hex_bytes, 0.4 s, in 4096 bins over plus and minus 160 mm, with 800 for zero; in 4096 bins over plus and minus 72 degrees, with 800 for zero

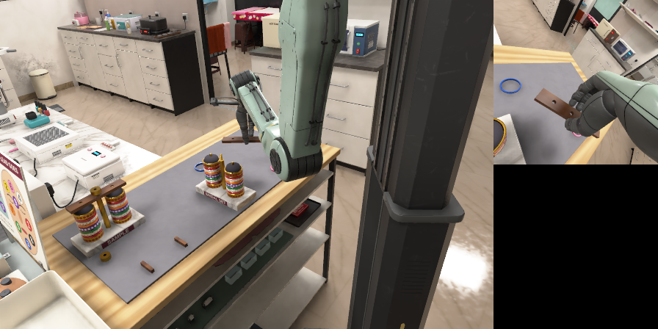R -37 551 1124, -1 100 1, 12 -1 99, 28, tips 20 29 149, 31 76 150, 9 76 150, -13 50 72. Base. Camera 723, -4 51 86, 100 7 0

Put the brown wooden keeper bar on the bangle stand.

9CC49D6707FD7FB9BBE25800800800800800800800800800800800800800800800
